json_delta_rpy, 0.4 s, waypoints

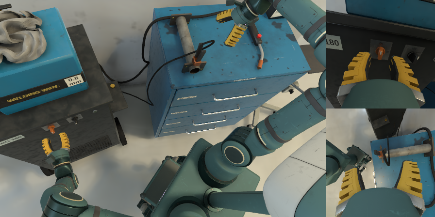R 337 -455 1286, 32 32 -89, 71 -71 0, 76. L 686 164 934, 84 -54 0, -54 -84 0, 42. Camera 275 157 1887, 11 -37 -92, -83 -55 12

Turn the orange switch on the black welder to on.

{"right": {"position": {"x": -0.2, "y": 0.2, "z": 0.1}, "grip": 0.86}, "left": {"position": {"x": 26.8, "y": -16.9, "z": -0.1}, "rotation": {"roll": -0.1, "pitch": 0.0, "yaw": 0.5}, "grip": 0.46}}
